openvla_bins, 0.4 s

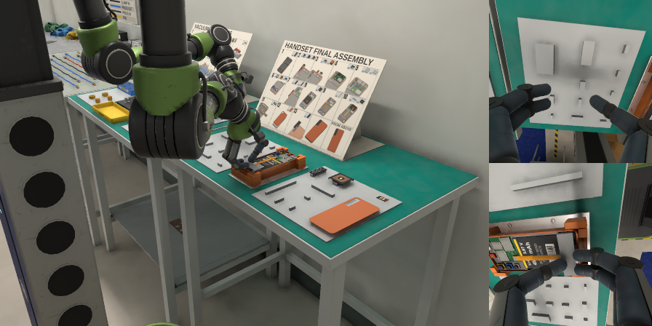R 8 4 1135, 8 84 54, -81 38 -46, 8, tips 0 -13 129, 12 11 130, -12 12 131. L -38 -128 1322, 2 90 43, 60 34 -73, 52, tips 0 35 133, 12 -34 134, -12 -34 134. Base. Camera 527, -2 -90 -43

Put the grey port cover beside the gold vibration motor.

127 130 130 113 124 136 8 128 128 128 128 128 128 128 129 128 128 128 128 128 128 128 107 128 128 128 128 128 128 128 128 128 128 128 128
